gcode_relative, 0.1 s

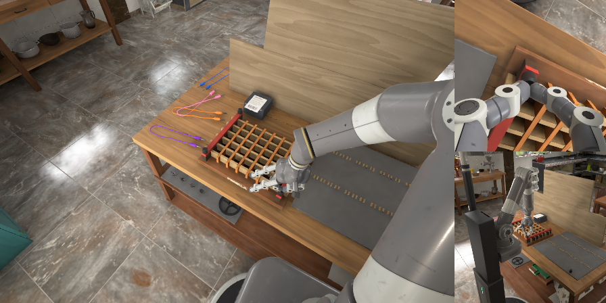R 434 194 128, -2 6 -100, -33 94 6, 0, tips 0 -11 175, 30 114 165, 0 8 177, -30 116 165. Base. Camera 1 191 872, 52 29 -81, 48 -88 0

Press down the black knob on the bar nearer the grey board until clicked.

G91 G1 X0.2 Y-0.3 Z4.2
M100 (thumb) 0.0 -3.9 1.0
M100 (index) 0.0 2.2 -1.7
M100 (middle) 0.0 3.2 0.7
M100 (ring) 0.0 1.5 -0.9
